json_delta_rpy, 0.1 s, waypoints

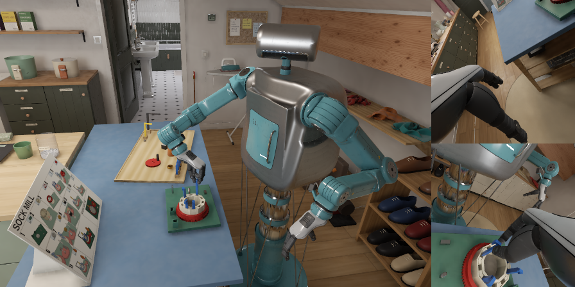R 387 -39 143, -3 1 -100, -61 79 3, 0, tips 16 36 124, 16 56 125, 7 45 63. L 192 365 90, -14 -3 -99, -99 -5 14, 96, tips 15 12 123, 21 -106 124, 4 -106 125. Base. Camera 725 846 794, -38 -81 -45, -91 42 1

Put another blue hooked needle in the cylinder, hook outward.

{"right": {"position": {"x": -0.6, "y": 0.3, "z": -8.8}, "rotation": {"roll": -0.5, "pitch": -0.2, "yaw": 0.5}, "thumb": {"thumb_x": 1.8, "thumb_y": 12.1, "thumb_z": -4.1}, "index": {"index_x": 2.1, "index_y": -11.5, "index_z": -5.1}}, "left": {"position": {"x": -0.2, "y": -0.4, "z": 0.2}}, "base": {"forward": -0.1, "left": 0.9, "turn_left": 0.0}}
